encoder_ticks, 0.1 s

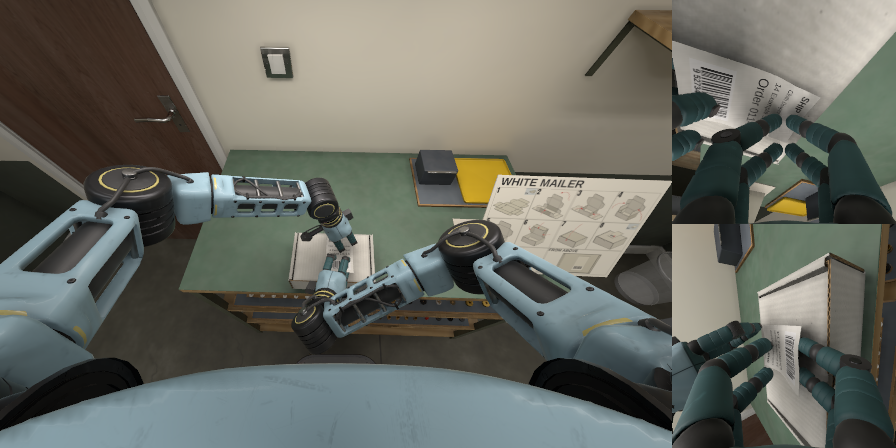R joints 55 3 -120 98 6 -106 -55, 372 -9 954, 79 -22 -58, -58 6 -81, 26, tips 19 -21 131, 19 21 130, -19 20 130, -19 -20 131. L joints 73 16 -108 81 77 -49 -85, 460 -24 945, 8 -27 -96, 92 40 -3, 3, tips 18 9 129, 19 -10 131, -19 -9 131, -19 9 131. Torso joints 887. Base. Head 0 58. Camera 119 1 1573, 53 0 -85, 0 -100 0
2674,2078,679,3160,2121,844,1424,26,19,-21,131,19,21,130,-19,20,130,-19,-20,131,2880,2229,816,2972,2922,1489,1076,3,18,9,129,19,-10,131,-19,-9,131,-19,9,131,887,0,0,2048,2049,2709

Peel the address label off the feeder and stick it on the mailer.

2680,2082,683,3168,2124,842,1420,39,19,-24,130,19,32,131,-19,23,131,-19,-23,132,2864,2228,812,2960,2921,1505,1067,0,19,6,129,19,0,127,-19,1,127,-19,-1,127,886,0,0,2048,2050,2708
